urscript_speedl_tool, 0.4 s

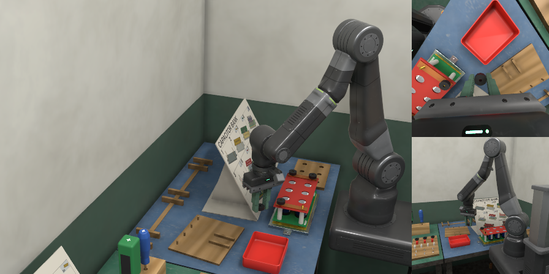R 180 868 1325, -1 100 0, -87 0 -50, 26. Base. Camera 1766, 1 43 90, 100 -2 0

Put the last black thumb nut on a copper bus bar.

speedl(in_tool([0.061, -0.213, -0.030, -0.01, 0.01, -1.92]), a=5)
rq_move(255)
set_base([0.000, 0.000, 0.000])
